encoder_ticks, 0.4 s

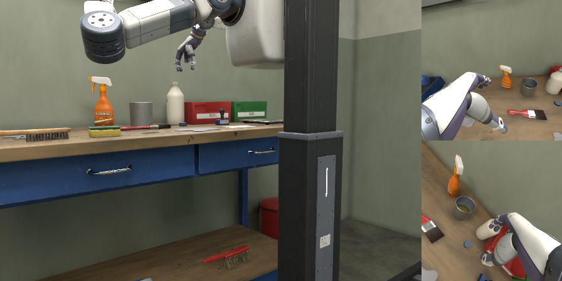R joints 98 23 -89 102 -116 77 -112, 567 9 1162, 0 -1 -100, 97 25 -1, 64, tips 15 8 124, 24 87 126, 6 87 125, -10 40 66, -22 39 60. L joints -8 64 47 130 78 -83 51, 431 389 1246, 29 -43 -86, -93 -34 -14, 96, tips 15 12 123, 21 -106 124, 4 -106 125, -13 -107 122, -28 -104 102. Torso joints 799. Base. Camera -761 812 1009, 81 -57 -11, -58 -82 -1
3159,2310,1033,3204,727,2926,769,64,15,8,124,24,87,126,6,87,125,-10,40,66,-22,39,60,1959,2779,2583,3524,2933,1100,2628,96,15,12,123,21,-106,124,4,-106,125,-13,-107,122,-28,-104,102,799,0,0,2048

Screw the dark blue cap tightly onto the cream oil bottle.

3045,2330,973,3159,649,2746,637,56,15,10,124,24,84,126,6,84,125,-10,40,67,-21,38,60,1960,2571,2395,3638,2623,1283,2940,96,15,12,123,21,-106,124,4,-106,125,-13,-107,122,-28,-104,102,799,0,0,2048
